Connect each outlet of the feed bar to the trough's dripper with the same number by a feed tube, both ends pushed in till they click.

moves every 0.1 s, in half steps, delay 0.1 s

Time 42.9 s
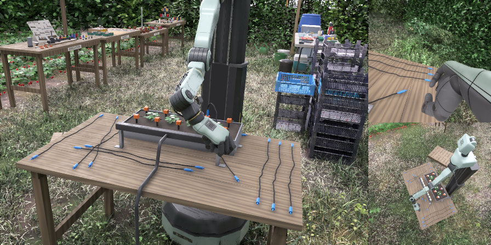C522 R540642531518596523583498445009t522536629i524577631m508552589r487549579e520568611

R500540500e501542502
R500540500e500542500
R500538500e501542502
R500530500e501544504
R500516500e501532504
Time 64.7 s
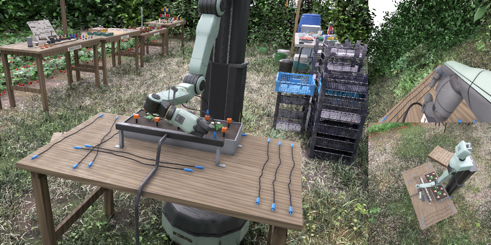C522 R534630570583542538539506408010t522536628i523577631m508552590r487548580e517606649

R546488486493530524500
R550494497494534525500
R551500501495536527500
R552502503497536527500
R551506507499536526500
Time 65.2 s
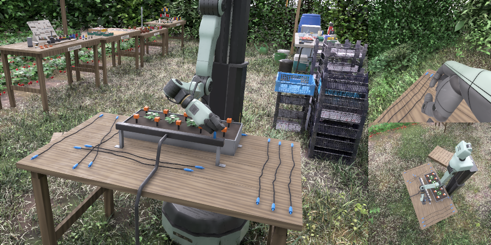C522 R546628565577562514512508401010t522536628i523577631m508552590r487548580e529612663

R553506511499536528500
R548508511500536525500
R541512509502534523500
R536516506501530521500
R534516507503530520500
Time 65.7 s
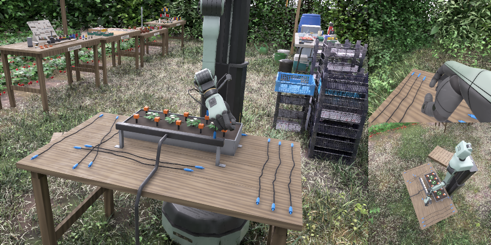C522 R559631566560580491476506403010t522536628i523577631m508552590r487548580e537614682

R534520505505530520500
R530526502506532517500
R528532501506534517500
R527534499507536519500
R526544495511546519500
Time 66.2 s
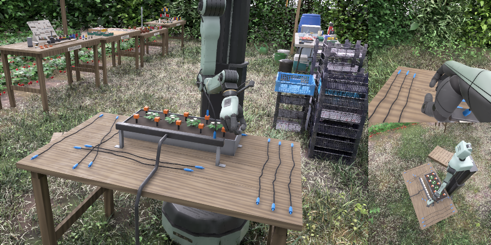C522 R567637567539589479447503415010t522536628i523577631m508552590r487548580e536614685

R523554492515554518500
R519558489520558514500
R514560486523558511500
R511556488524556507500
R507552489523554500500
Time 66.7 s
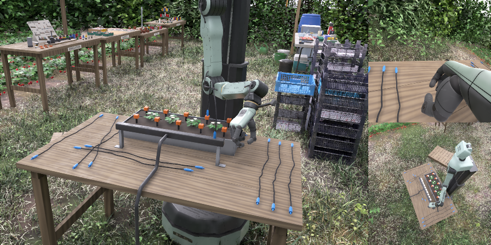C522 R572653564514597480412503452010t522536628i523577631m508552590r487548580e546612667

R505548490524546496500
R505544490523536494500
R505538490520524491500
R506534492518514490500
R502522495510506492500
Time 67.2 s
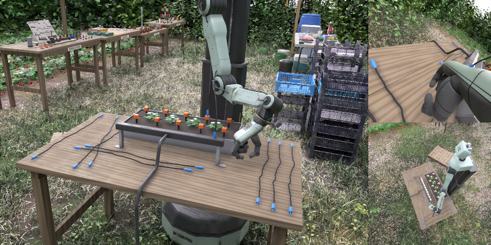C522 R574666562512599496401512491010t522536628i523577631m508552590r487548580e556606647

hold
R500500500
hold
hold
hold
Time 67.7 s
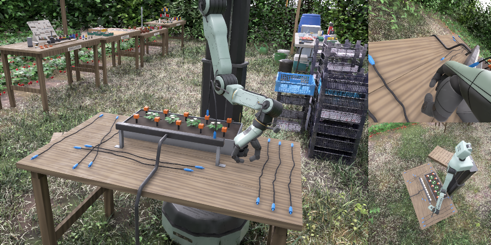C522 R575669562516599500401516495010t522536628i523577631m508552590r487548580e557605644

B497500499
B491500498
B484500497
R501498504500500500500 B477500495
B471500493
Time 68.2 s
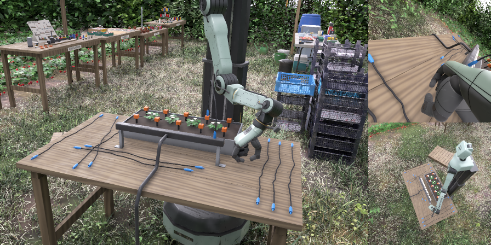C522 R576669565516599500401516495010t522536628i523577631m508552590r487548580e558605648

B465500492
B459500491
B453500490
B449501489
B445501488
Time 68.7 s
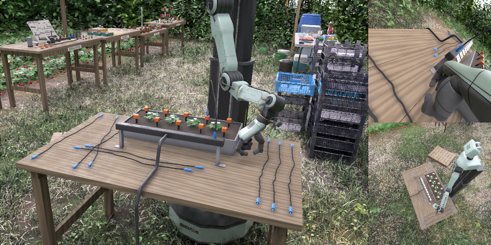C522 R583669581516599500401516498010t522536628i523577631m508552590r487548580e568605665

B442501489
B440501489
B439501488
B438501488
B438501487
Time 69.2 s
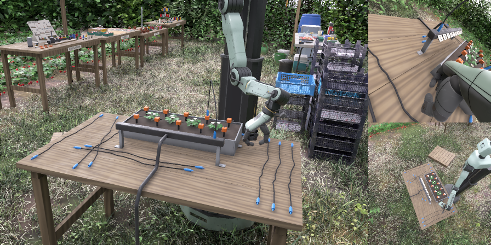C522 R596669607516599499401516503010t522536628i523577631m508552590r487548580e585605691

B439501487
B441501488
B443501489
B447500490
B451500491
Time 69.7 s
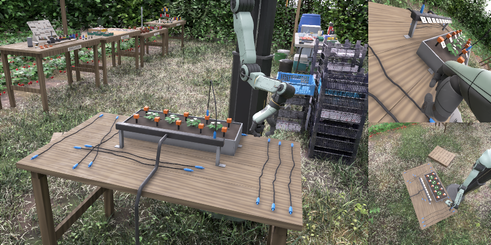C522 R610669633516599498402516508010t522536628i523577631m508552590r487548580e603605717

R499500498 B455500490
B461500491
B467500493
B473500494
B480500495
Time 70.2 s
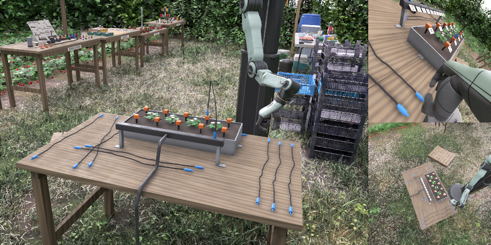C522 R620669650515599497402516511010t522536628i523577631m508552590r487548580e617605735

B487500496
B494500498
hold
hold
R496488501500496500500
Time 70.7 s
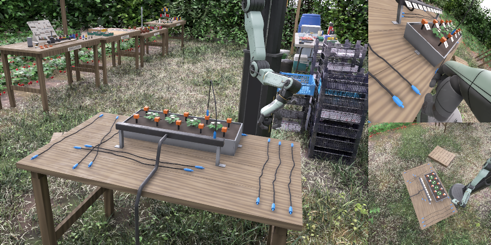C522 R624669655515599497402516512010t522536628i523577631m508552590r487548580e620605740

R494480506499492498500
R498496507500498500500
R503518503503504501500
R504518499503504501500
hold
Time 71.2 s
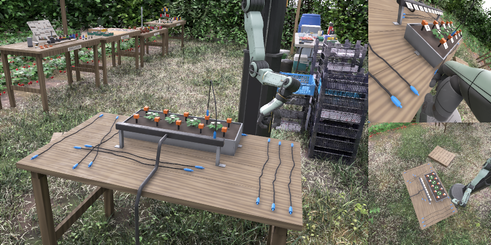C522 R623668656516599498402516511010t522536628i523577631m508552590r487548580e620605741

hold
hold
hold
hold
R498520484500496511500
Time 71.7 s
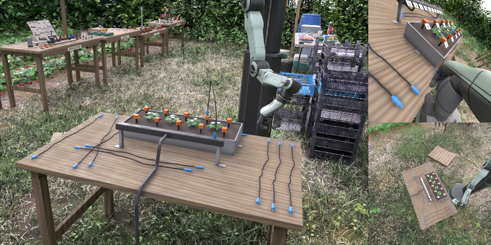C522 R623669656515599498402515511010t522536628i523577631m508552590r487548580e620605740

R498540471502492523500
R498544471502490525500
R498542475501490521500
R498540482500492517500
R499532490
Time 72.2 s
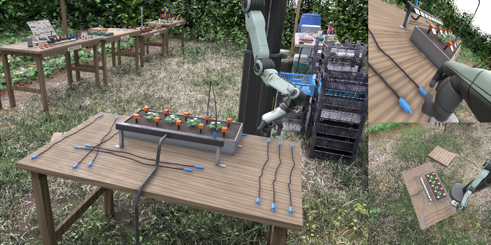C522 R622679650499600500400499505010t522536628i523577631m508552590r487548580e626600731

R499524498
R500518500
R500510500
R500504500
hold
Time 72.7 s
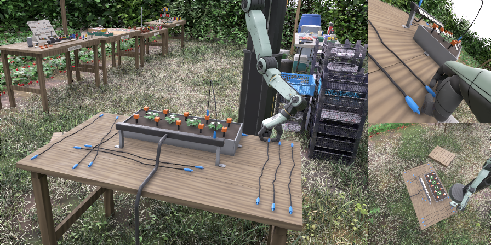C522 R622685648495600499400495503010t522536628i523577630m508552590r487548580e628597727

Rt500502501i500498500
Rt500504501i501495500
hold
Rt500503500i500495500
Ri500495500
Ri501495500
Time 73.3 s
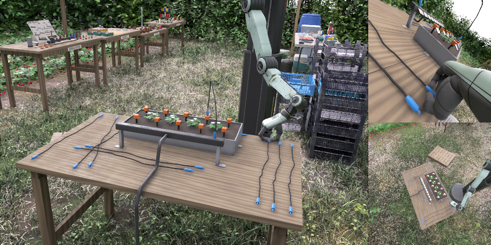C522 R622685648495600499400495503003t522539628i524572631m508552590r487548580e628597727

Rt500498500i500499500
Rt500501499i500499499m500500499r500500499
Rt501504498i501497498m500499496r500500496
Rt501506497i501495497
Rt501505498m500500496r500500496
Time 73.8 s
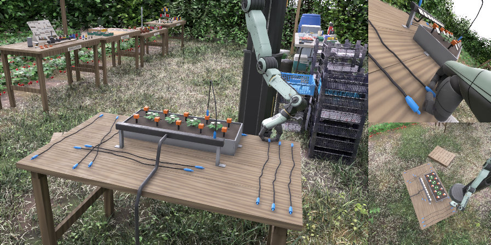C522 R622685648495600499400495503002t522540628i525568630m508552589r487548579e628597727

Rt501506498i501494498m500500496r500500497
Rm500500496r500500497
Rm500500496r500501497
Rt501507498m500500496r500501497
R500500500t501508497i501493497m500500496r500501497
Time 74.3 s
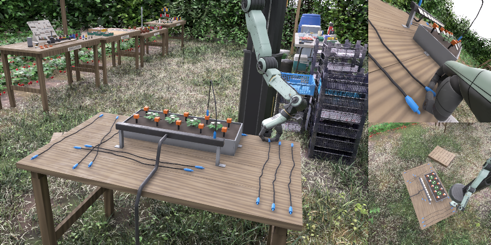C522 R622685649495600499400495503000t522541627i525567630m508552581r487549572e628597727

R500492500m500501497r500501497
R500486500m500501498
R500480500t502508497m500502498r500501498
R501474504499502498500
R504468511498510494500
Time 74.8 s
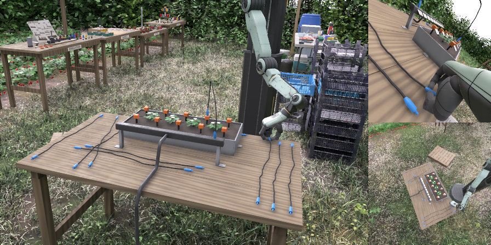C522 R622682648495600499400495503000t522542627i525567630m508553576r487551568e627598728

R506470523497520491500
R512484545497526486500
R515502560498528484500
R514518557497526484500
R510528547497524486500
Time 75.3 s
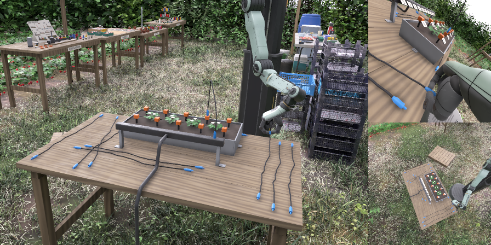C522 R625677658505600497403506522000t522542628i525567630m508554576r487551567e624603737

R509528537500520487500
R508520523500514489500
R504510511
hold
hold
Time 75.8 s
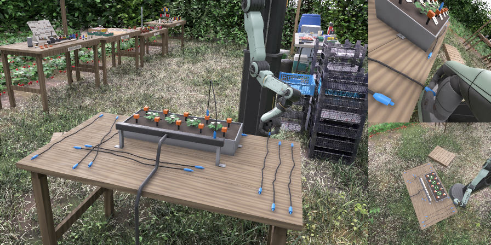C522 R627683666514599493408516536000t522542628i525567630m508554576r487551567e621606743

hold
R500510500
R501518502502502499500
R501516502
R501510502
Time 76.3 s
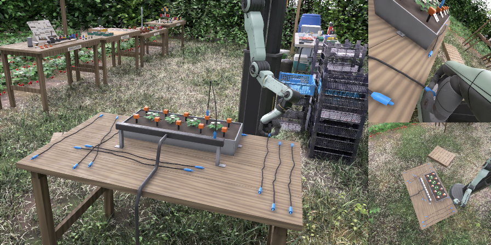C522 R628685667515599494409516537000t522542628i525567630m508554576r487551567e621606742

R501508502
R503508501
R502508499t502507498r500501500
R502508499
R502510499
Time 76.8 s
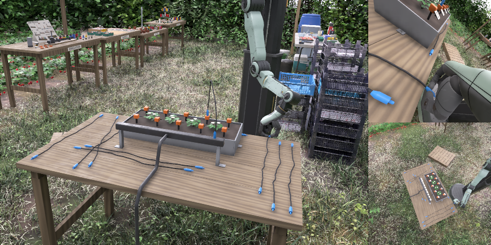C522 R628687667515599494409516537000t522542628i525567630m508554576r487552567e622605741

R501510497
hold
hold
hold
hold
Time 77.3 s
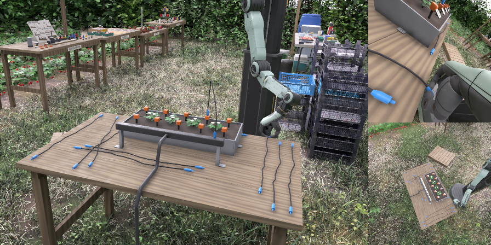C522 R628688666515599494409516537000t523541628i525567630m508554576r486552567e622605741

R500504500t502513494i502489494m500499502r500499501
R500508500t503521489i503482489
R502510499t504524486i504479486m500500501
R502512499m500501499
R500514500r500501499
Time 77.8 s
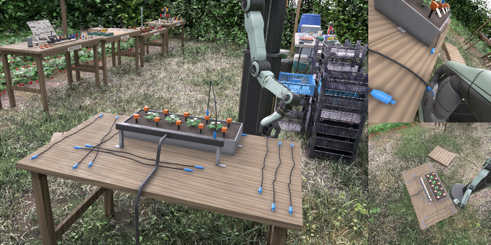C522 R628689666515599494409516537000t523543628i525567630m508554577r487551568e622605740

R500512500t504523487
R501510502t504523488
R501508504
R503498509
R505484515
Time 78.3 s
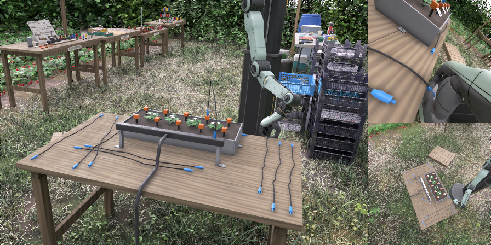C522 R628689666514599493409516537000t523543627i525567630m508554576r487552567e622605740

R505468515
R503452508498498501500
R496448501492496501500
R491450499486492503500
R482446496479486505500
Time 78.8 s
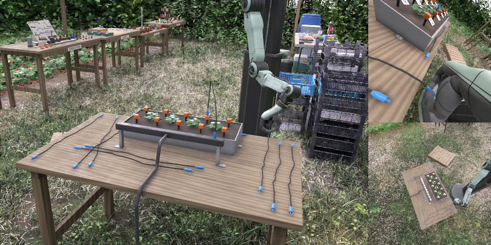C522 R628679668514598490408517534000t522544627i525567630m508554576r487552567e620607747

R472440493473482507500
R462432488468480507500
R452424485467478508500
R443422484468478507500
R440422481470478504500
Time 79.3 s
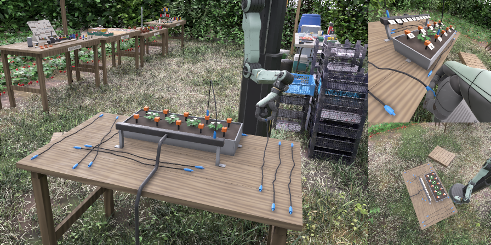C522 R620662665513594469403518514000t522544627i525567630m508554576r487552567e614612763

R435422478469478502500
R431422480471478502500
R427424479473478501500
R421430481472480499500
R419446482472482499500
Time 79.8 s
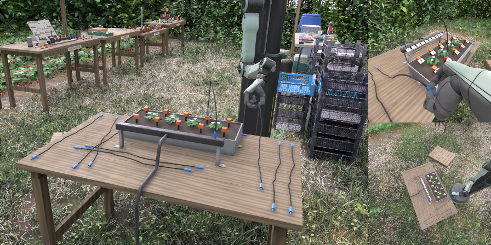C522 R602640658521583449402517488000t522544627i525567630m508554576r487552567e608614776

R419460486474484499500
R419476493473486497500
R419494499473488497500
R421508505474490499500
R431520509474490499500
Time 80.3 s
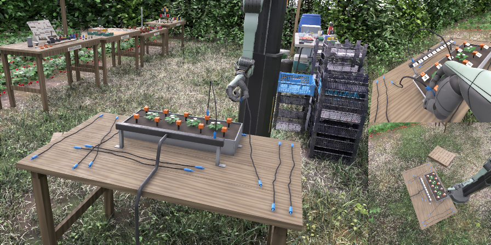C522 R579630655534567434407515467000t522544627i525567630m508554576r487552567e609614785

R441530514473492497500
R450534515476494498500
R462536511477496500500
R471538508478496499500
R479538507481496500500
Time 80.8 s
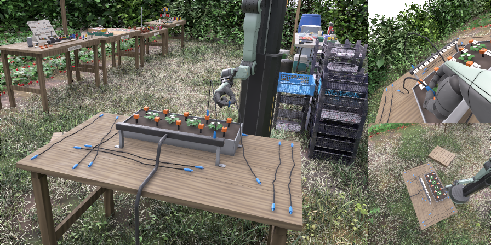C522 R565638657541550423410508457000t522544627i525567630m508554576r487552567e613613789

R487536505484498502500
R492528503490502501500
R496512501
hold
hold
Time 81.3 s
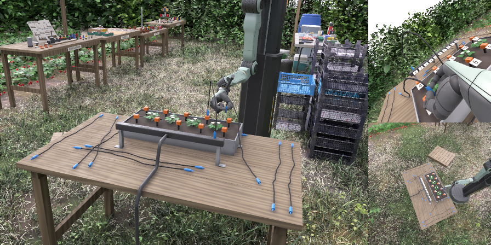C522 R563644658541542419410503456000t522544627i525567630m508554576r487552567e614613789

hold
hold
hold
hold
R501500497
R508500480497500497500
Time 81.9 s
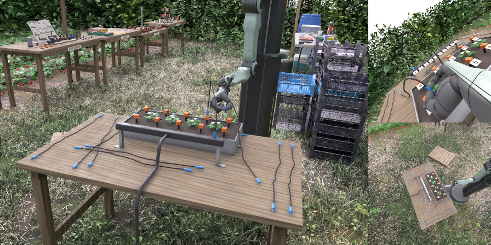C522 R563644658541542419410503456000t522544627i525567630m508554576r487552567e614613789

R516500461494500496500
R519506453494500496500
R516514456496500495500
R510514473
R504510492
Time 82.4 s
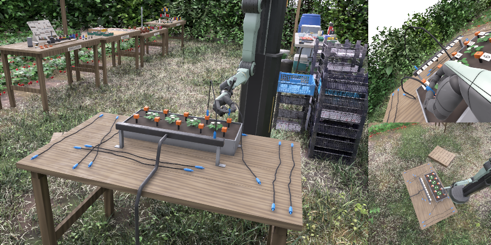C522 R566645649542538418410504456000t522544627i525567630m508554576r487552567e610614784

hold
hold
hold
R500502500
hold
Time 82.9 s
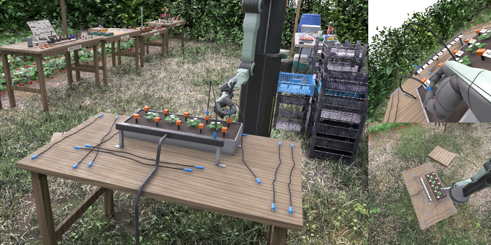C522 R567647647542537418410505456000t522544627i525567630m508554576r487552567e610614784

hold
R500504500
R498510501
R500512500
R500510500
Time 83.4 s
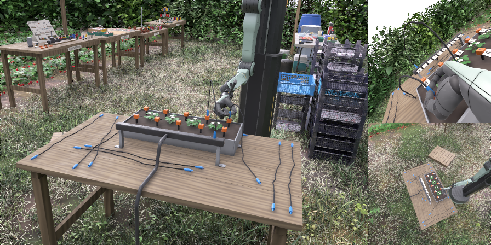C522 R567648647542537418410505456000t522544627i525567630m508554576r487552567e610614783

R501510502500500500500
hold
Rt505522488i505478485
hold
hold
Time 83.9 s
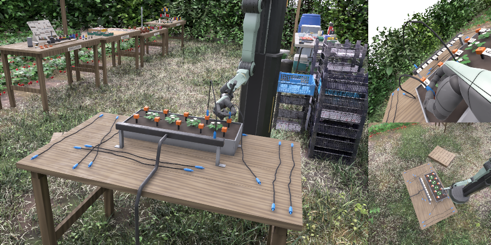C522 R567649647542537417410504456000t523543628i525567630m508554576r487552567e609614783

hold
hold
hold
hold
hold
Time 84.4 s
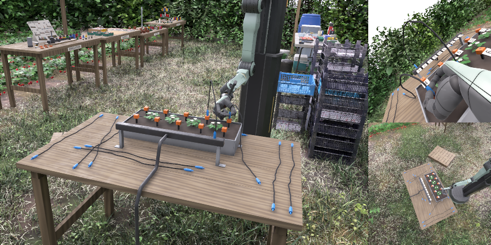C522 R567649647542537417410504456000t523543628i525567630m508554576r487552567e609614783

hold
hold
R503510503
R504514505
R506518504i505477484
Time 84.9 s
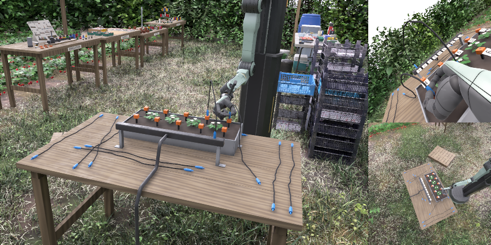C522 R567649647542537417410504456000t523543628i525567630m508554576r487552567e609614783

R506522504
R506522504
R506526504
R508530504t502523486
R508530506
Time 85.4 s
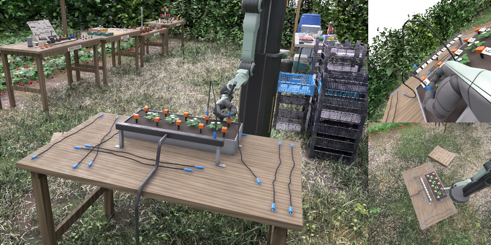C522 R566650647542536417410503456000t525544627i525567630m508554576r487552567e609614783

R510528505
hold
hold
hold
hold
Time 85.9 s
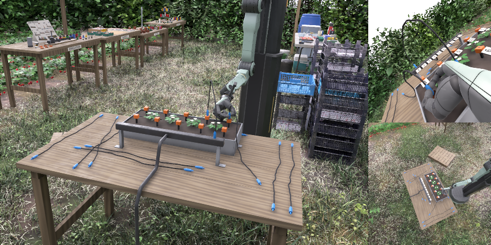C522 R566651647542537417410503456000t526544627i525567630m508554576r487552567e609614783

hold
hold
hold
hold
hold
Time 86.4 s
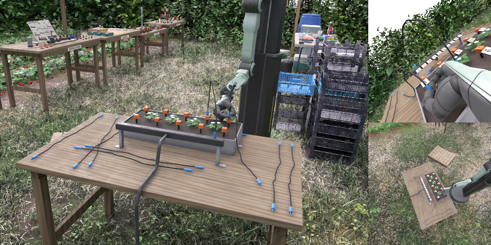C522 R566651647542537417410503456000t526544627i525567630m508554576r487552567e609614783

hold
R508520506
R508516504
R508512504
R506508504
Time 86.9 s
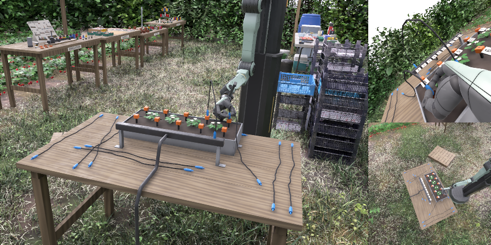C522 R566651647542537417410503456000t526544627i525567630m508554576r487552567e609614783

R506508504
R506508506
hold
R506510506
R506514506
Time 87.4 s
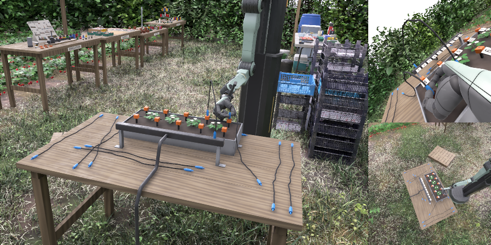C522 R567650647542537417410504456000t525544627i525567631m508554576r487552567e610614783

R506518506
R508522506
R508526506
R508528506
R508532506
